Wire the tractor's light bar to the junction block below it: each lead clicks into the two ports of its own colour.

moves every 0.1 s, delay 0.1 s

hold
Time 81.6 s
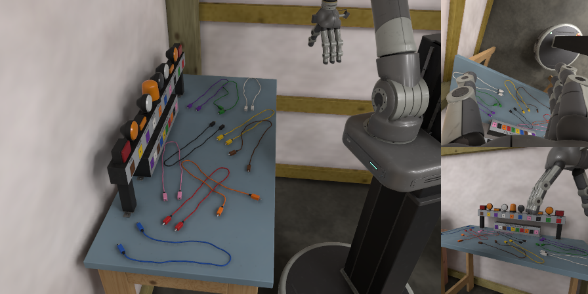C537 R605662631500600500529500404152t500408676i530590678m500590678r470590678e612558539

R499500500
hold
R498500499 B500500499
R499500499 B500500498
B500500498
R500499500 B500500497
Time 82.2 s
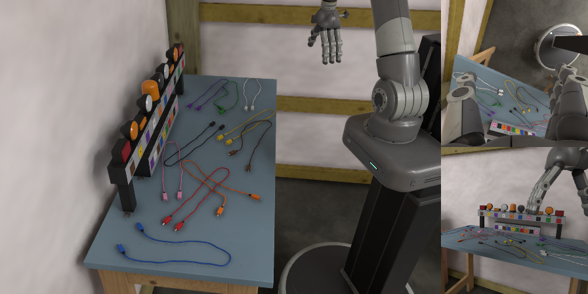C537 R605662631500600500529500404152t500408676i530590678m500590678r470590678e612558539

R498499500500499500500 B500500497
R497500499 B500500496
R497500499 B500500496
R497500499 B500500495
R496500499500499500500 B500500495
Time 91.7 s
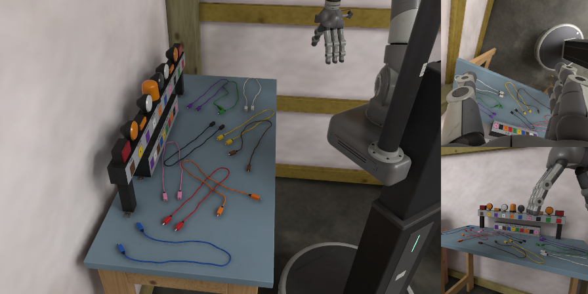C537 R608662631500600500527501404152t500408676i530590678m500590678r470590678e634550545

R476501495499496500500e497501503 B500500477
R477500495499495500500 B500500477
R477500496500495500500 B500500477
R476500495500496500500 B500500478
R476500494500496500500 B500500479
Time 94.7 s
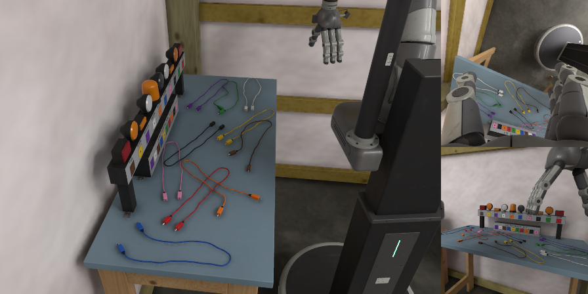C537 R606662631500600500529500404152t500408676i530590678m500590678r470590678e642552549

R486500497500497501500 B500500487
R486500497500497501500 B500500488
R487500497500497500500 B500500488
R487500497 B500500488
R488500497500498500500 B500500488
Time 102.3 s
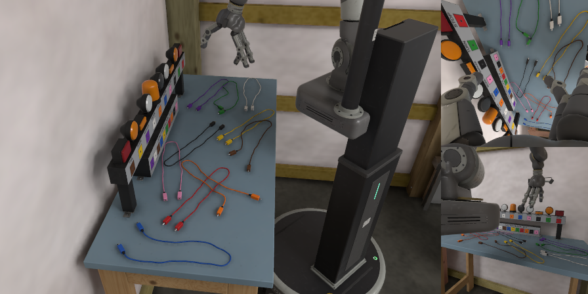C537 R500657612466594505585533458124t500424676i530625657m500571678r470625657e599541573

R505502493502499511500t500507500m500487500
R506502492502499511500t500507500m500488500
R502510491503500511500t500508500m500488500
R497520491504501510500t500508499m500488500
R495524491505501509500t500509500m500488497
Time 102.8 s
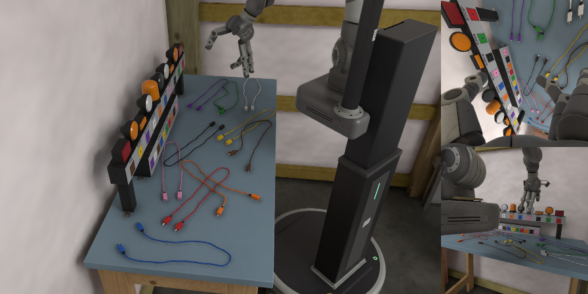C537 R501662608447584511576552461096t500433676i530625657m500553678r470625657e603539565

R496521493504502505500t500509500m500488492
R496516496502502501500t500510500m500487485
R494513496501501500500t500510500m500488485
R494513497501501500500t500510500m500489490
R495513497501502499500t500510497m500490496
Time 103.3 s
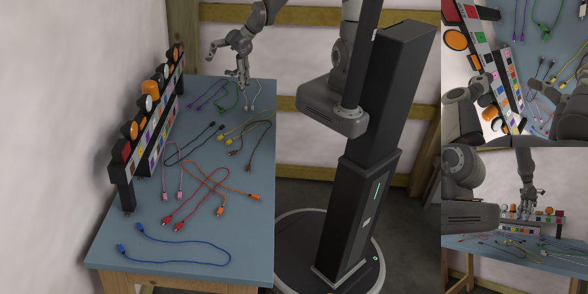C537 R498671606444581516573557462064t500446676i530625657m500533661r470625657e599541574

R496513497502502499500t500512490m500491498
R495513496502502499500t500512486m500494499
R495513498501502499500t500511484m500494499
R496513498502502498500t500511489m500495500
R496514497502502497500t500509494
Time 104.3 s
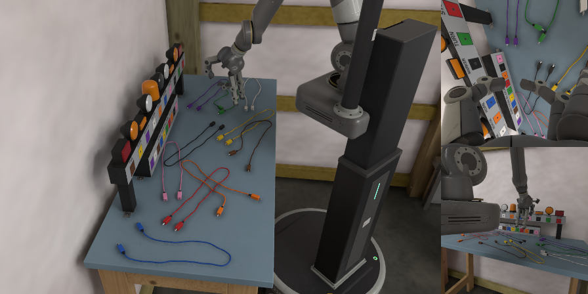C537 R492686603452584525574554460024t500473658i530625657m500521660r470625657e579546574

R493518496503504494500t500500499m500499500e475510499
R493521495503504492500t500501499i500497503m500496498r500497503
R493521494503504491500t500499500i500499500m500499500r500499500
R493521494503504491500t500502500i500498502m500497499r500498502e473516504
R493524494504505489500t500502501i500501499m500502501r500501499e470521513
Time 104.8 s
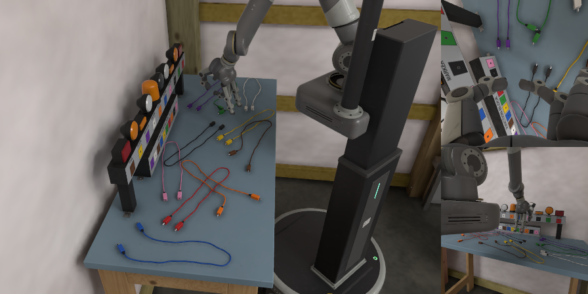C537 R489698600467589533579545458020t500475657i530622660m500519659r470622660e564553574

R492528492505505485500i500504496r500504496e463529516
R491530490506505482500i500503497r500503497e458535510
R492531488508505478500t500501500
R495531487509505475500i500504497r500504497
R496528487511503474500
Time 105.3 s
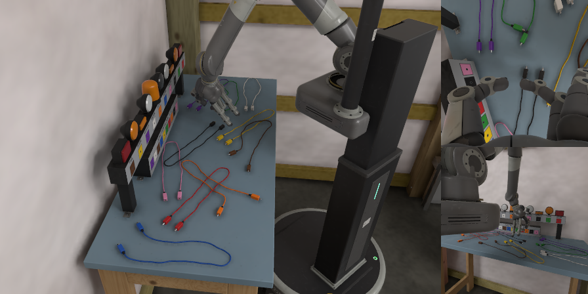C537 R485714595505589546587519454020t500477658i530622659m500520660r470622659e540574577

R498524489512501473500i500503497r500503497
R500520491512499474500i500501499r500501499e461559481
R500517494511497477500
R500513497509497483500
R500508498506498489500
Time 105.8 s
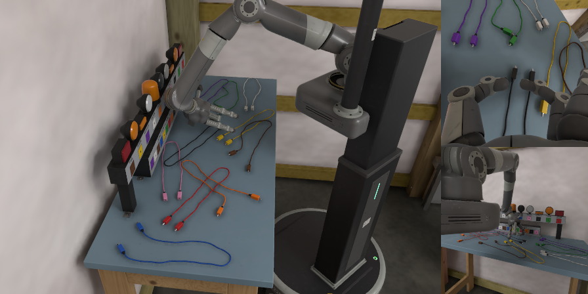C537 R486725591540567563589487457020t500477658i530625656m500520660r470625656e520604566

R501503500503499495500
hold
hold
hold
hold
hold
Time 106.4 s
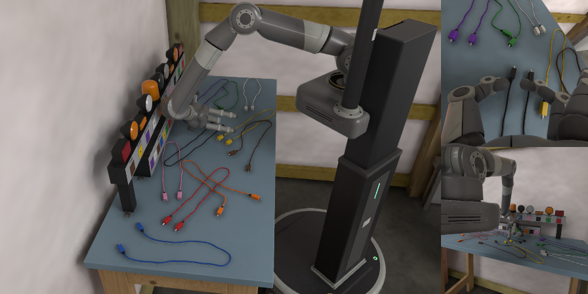C537 R486725591542564565589484457020t500477658i530625656m500520660r470625656e519607564

R500499501
hold
R500500501
hold
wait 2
R502504503
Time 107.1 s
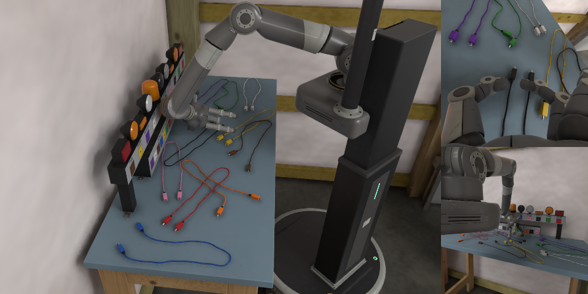C537 R486725591542564565589484457020t500477658i530625656m500520660r470625656e519607564

R504508506
R505513508501499500500
R504515507
R503512504
R501508503
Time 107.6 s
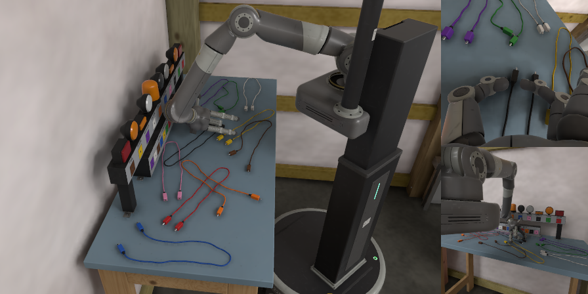C537 R488732594542563566589485458020t500477658i530625656m500520660r470625656e518611566

hold
R500501500
hold
hold
R501500500
hold
R500500500t500499501
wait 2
Rt500505500m500495500
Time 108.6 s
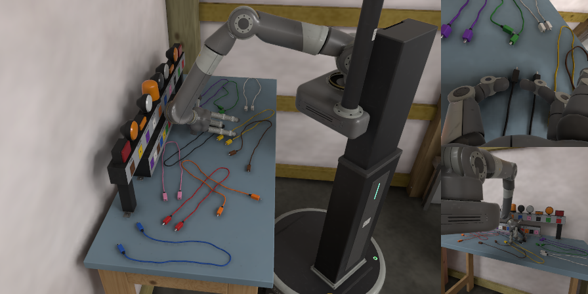C537 R488733595541563566590485458019t500477658i530625656m500520660r470625656e518611566

R500500500
hold
Rt500504500m500495500
Rt500503500m500495500
Rt500503500m500495500
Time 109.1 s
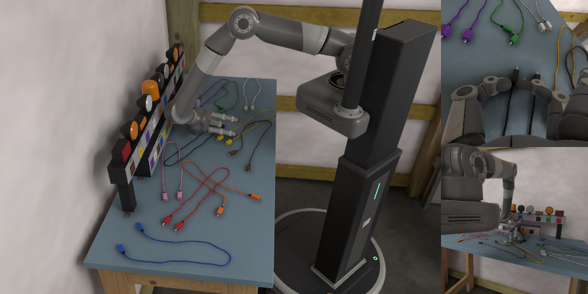C537 R488733595541563566590485458008t500483658i530625656m500514660r470625656e518611566

Rt500500499i500499501m500498499r500499501
Rt500504497i500495505m500492495r500495505
Rt500507495i500493506m500487492r500493506
Rt500509494i500493506m500486491r500493506
R501498500t500510495i500492506m500486493r500492506
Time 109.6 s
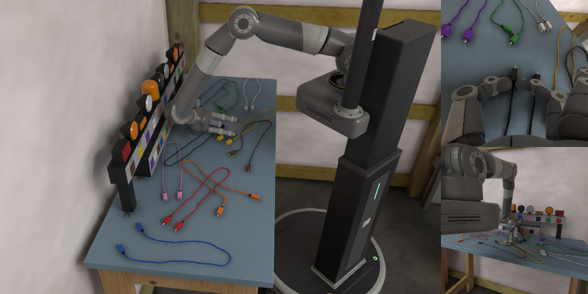C537 R488733595541563566590485458006t500483658i530619662m500512659r470620661e518611566

R501494500500499500500i500492506r500492506
R502488500500497500500i500492506r500492506
R505482499500494500500i500492505m500485492r500492505
R506481499500493500500i500492505m500485491r500492505
R506484500500494499500i500492505r500492505
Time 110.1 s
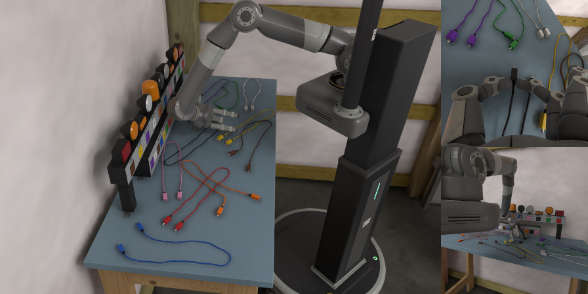C537 R489725594536563569593485465006t500483658i530607670m500512660r470608669e521602565

R504491500500496499500i500492505r500492505
Rr500492504
R500499500
hold
Rr500496502
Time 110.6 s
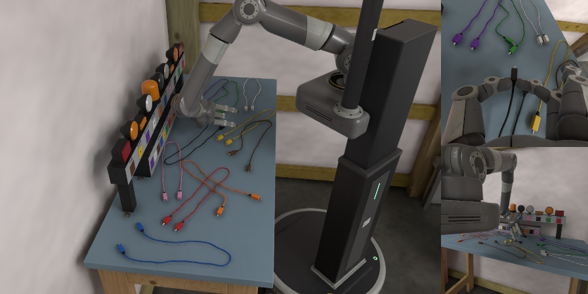C537 R490723594534563570594484469006t500483658i530600675m500512660r470598675e522600565

R499499501500498500500
R497497502499496500500
R493494505498491500500e505492509
R489491508496486499500
R485488510495481498500
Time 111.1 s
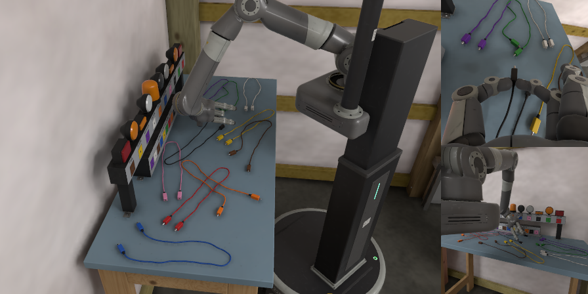C537 R487721597525565572597482482006t500483658i530600675m500512660r470595676e524596569

R481486512494477499500
R481486513494475499500
R482486514494474499500
R483488514493474499500
R484490514493474499500e524481532
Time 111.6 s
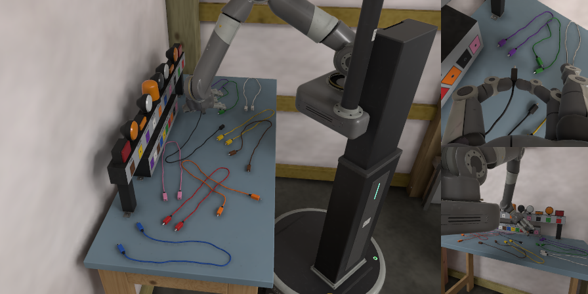C537 R475713604493573568593480531006t500483658i530599675m500512660r470595676e534583580

R486493514494473500500
R488495514495472501500
R490498511497472502500
R492503507498473504500e521496528
R495507505499475505500e520504535
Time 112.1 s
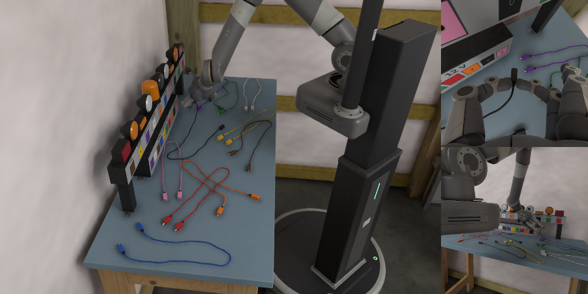C537 R468712609460577551565484575006t500483658i530599675m500512660r470595677e546577596

R498511502500477507500e522517548
R499513499501478509500e524527554
R497515498500478510500e523532551
R493516496499479511500e523535547
R491516496499482510500
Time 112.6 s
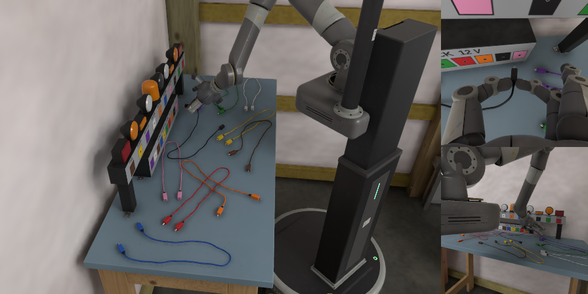C537 R465719608432568528530490595006t500483658i530599675m500512660r470595677e557590621

R490514498498485507500
R491510500498490504500
R493506501498495502500
R495503501498497501500
hold
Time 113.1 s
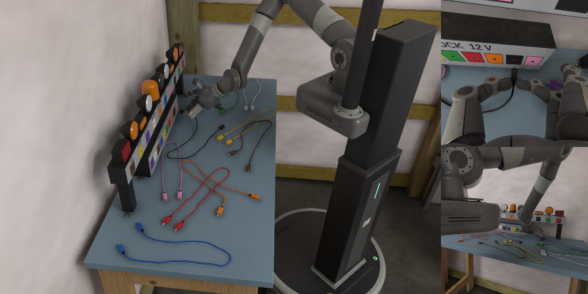C537 R460723607424564514514494599006t500483658i530599675m500512660r470595677e562600630

hold
R498501500
R495501500501500501500
R493501501502500501500
R492501501502500501500
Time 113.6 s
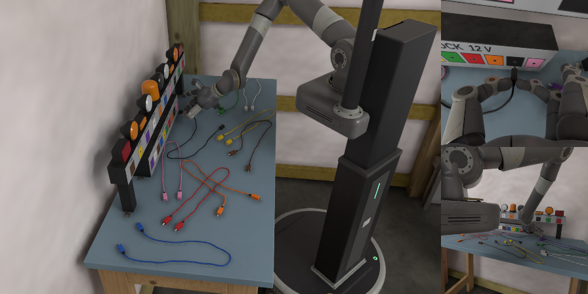C537 R458724608423563515513493599006t500483658i530599675m500512660r470595677e561601630

R492501500501500503500
R494501501501500505500
R497501502501500506500
R497500501501499506500
R497500500500499504500
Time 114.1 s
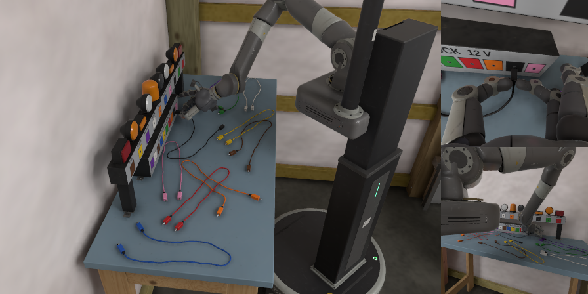C537 R456724608419556515513492599006t500483658i530599675m500512660r470595676e562608633

hold
hold
R496501501500501501500t500511493i500501499m500483489
R494501501t500513492m500480487
R491501501500502500500i500500499
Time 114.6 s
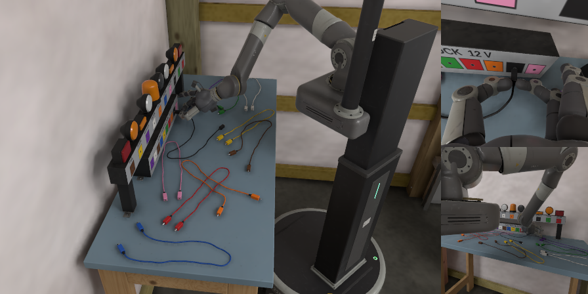C537 R455724608418554516514492599006t500483658i530600675m500512660r470596676e562609633

R488501502i500498501
R488502502499502500500i500497501
R488502502i500496502
hold
hold
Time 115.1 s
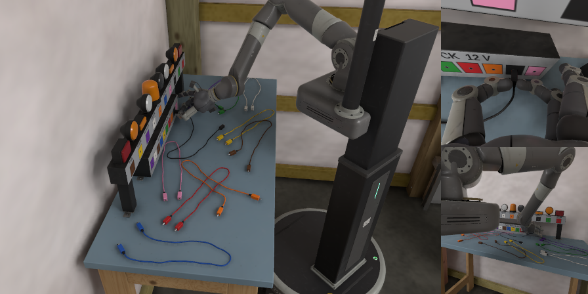C537 R454724608418555518517492598006t500484657i530596676m500514659r470596676e560609632

hold
R495501501t500506497m500488495r500499500
R500500500t500500501i500501500m500499500r500499500
R501500500t500498500m500501500r500501500
R501500500t500497500m500503500r500501500
R504496500t500495500m500505500
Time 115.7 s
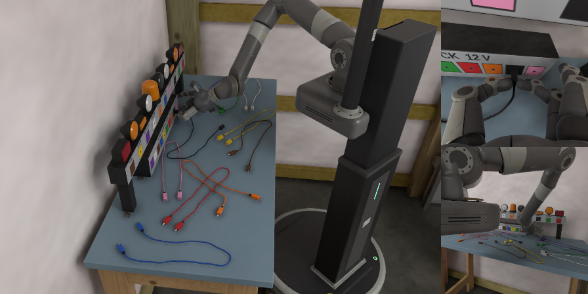C537 R454724608418555518517493598007t500483657i530597676m500514659r470596676e560609633

R510491499500499500500t500495500i500508496m500506500r500506497
R517484497501496499500i500515491r500516491
R520480491501491497500i500516491r500521487
R518484479502487496500t500498501i500514491r500520486
R515490466502484495500t500499501i500513490m500501501r500512491
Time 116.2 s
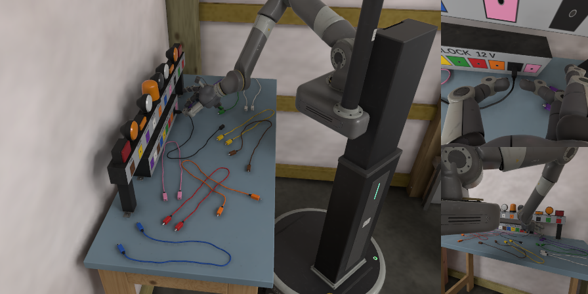C537 R462717605418557511507491599018t500478657i530611668m500520659r470613667e567598632

R512496455502483495500r500508493
R510499449502484496500r500505496
R510500447501484496500i500503497
R510500448501483496500r500504496
R510500448502483496500i500504496r500503497
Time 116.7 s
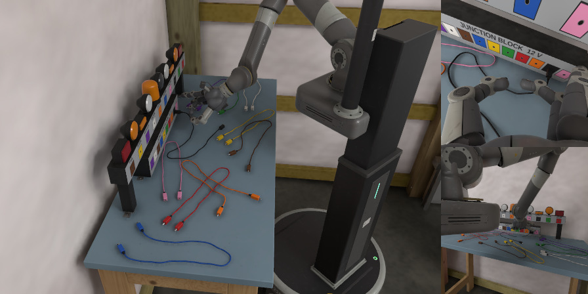C537 R469715578423563489476488596020t500477658i530616664m500521660r470622659e563591626

R510500448502483496500i500506495
R512501448501482497500r500504496
R513501449501481497500r500504496
R513502450501481498500
R513503448501481498500i500505496
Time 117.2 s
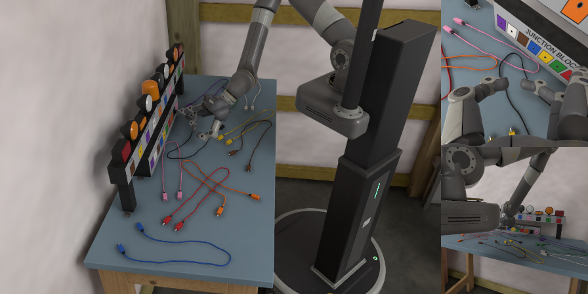C537 R476716549435568466444486582020t500477658i530618663m500521660r470622659e554589617

R512504448501480499500i500505496r500503497
R509504449500478500500
R502506449499477500500i500504496
R495508450499476500500
R485509452498475501500
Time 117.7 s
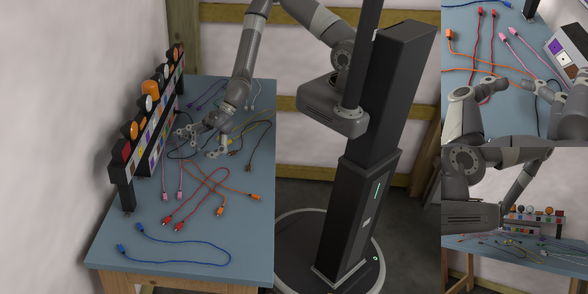C537 R480719519454569444415486552020t500477658i530623658m500521660r470621660e543598612

R476509456497476502500r500503497
R469510462497478502500
R465510468497480502500
R470508476497485502500r500503497
R479505485497491501500
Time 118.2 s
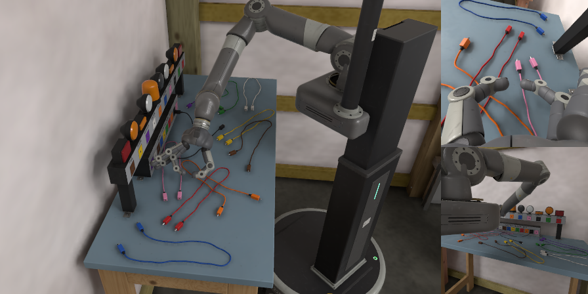C537 R466724496481565427402484512020t500477658i530624657m500521660r470620661e533628611

R490502493498496501500
R497500498499499500500r500503497
R500500500500500500500
Rr500503497
Rr500506494
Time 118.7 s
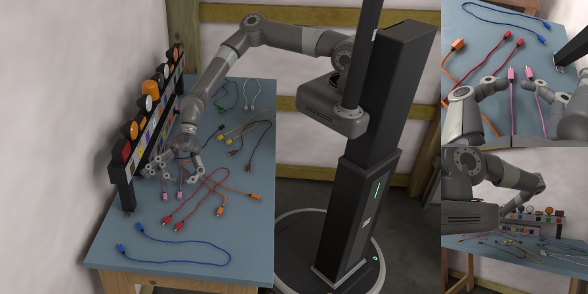C537 R463725493485564424401484506020t500477658i530624657m500521660r470618663e531633609

Rr500507494
hold
R499499500r500503497
Rr500503497
Rr500502498
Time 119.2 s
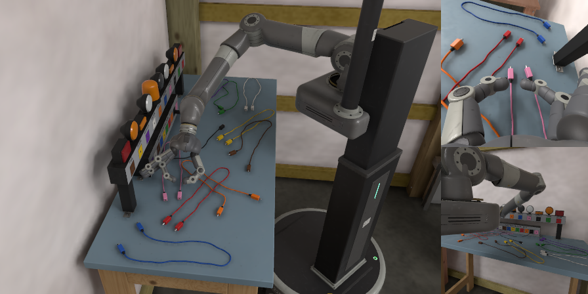C537 R462725493485564424401484506020t500477658i530624657m500521660r470621661e531633609

Rr500503497
Rr500505496
R500502498
R500506496
R500511494500499500500
R500515492
R500515493
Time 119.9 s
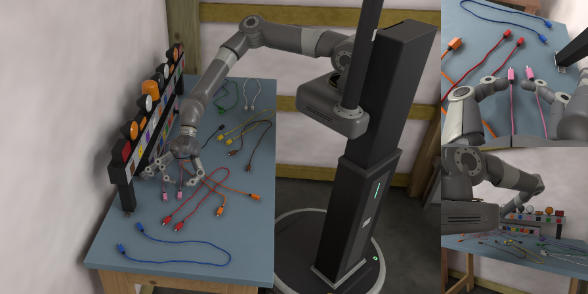C537 R462728491486564424401484505020t500477658i530624657m500521660r470623658e530637607

R500511496
R500505498
R501502499
hold
hold
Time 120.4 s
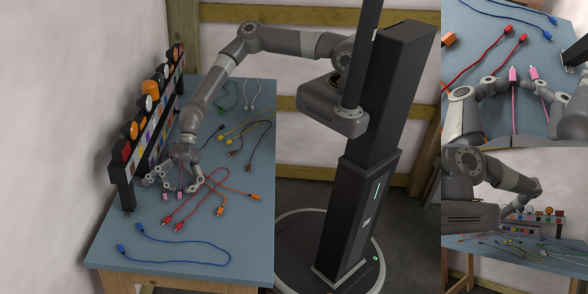C537 R462732489486564424401484505020t500478658i530624657m500521660r470623658e529639605

hold
R500500500t500499500
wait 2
Rt500505500m500495500r500501499
hold
Rm500495500
Rt500504500m500495500r500502498
Rt500503500m500495500
